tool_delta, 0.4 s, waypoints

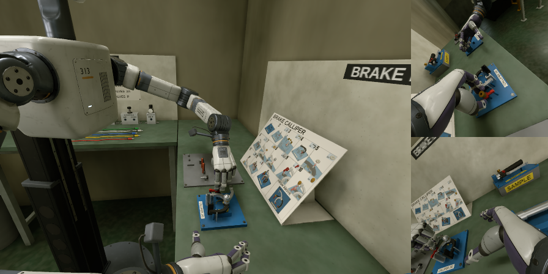R 41 389 309, 25 36 90, 96 0 -27, 96, tips 15 -12 123, 21 106 124, 4 106 125, -13 107 122, -28 104 102. L 54 404 550, -1 100 1, -13 -1 99, 20, tips 15 -30 124, 24 -65 125, 6 -64 125, -10 -41 66, -21 -40 59. Base. Camera 474, 1 37 93, 100 -2 0

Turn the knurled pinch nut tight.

R500500500i500500500r500500500 L502498500500500411501t500500500i500501500m500500500r500500500l500501500 B500500500
